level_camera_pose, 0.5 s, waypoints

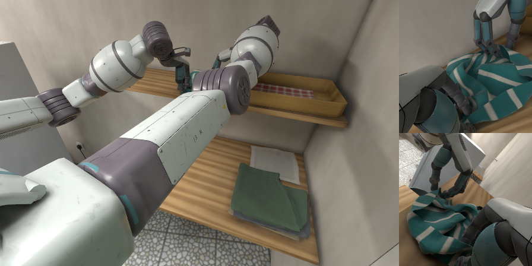R 119 291 860, -10 99 13, -95 -13 28, 17, tips 22 40 153, 30 76 154, 6 79 154. L -63 313 787, 9 99 5, -25 7 -97, 16, tips 22 -40 153, 30 -75 155, 6 -76 154. Base. Camera 1504, 1 57 82, 100 -2 0
R530573465490599513405487528017t500500500i500500500m500500500 L484578447509599505475507403016t500500500i500500500m500500500 B500500500

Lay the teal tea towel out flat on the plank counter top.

Ri500498500 L484578447509599505475507403007t500496499i500503499m500502500
